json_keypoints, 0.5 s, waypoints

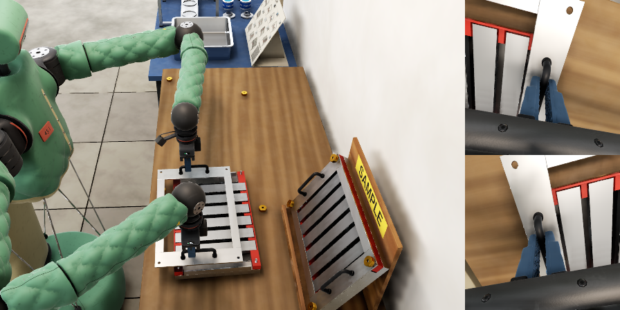R 651 -430 96, 0 0 -100, -10 100 0, 10. L 616 -82 97, 0 0 -100, -10 99 0, 9. Base. Camera 747 -1233 1154, 1 75 -66, 100 0 2
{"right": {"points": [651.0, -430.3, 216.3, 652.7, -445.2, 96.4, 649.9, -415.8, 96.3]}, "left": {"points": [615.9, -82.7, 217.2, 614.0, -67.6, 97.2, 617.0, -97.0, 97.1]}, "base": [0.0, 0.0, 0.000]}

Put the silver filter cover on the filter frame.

{"right": {"points": [689.0, -425.6, 215.7, 690.2, -435.9, 95.7, 688.2, -415.5, 95.7]}, "left": {"points": [652.2, -78.1, 216.6, 651.3, -67.7, 96.7, 653.4, -87.6, 96.6]}}
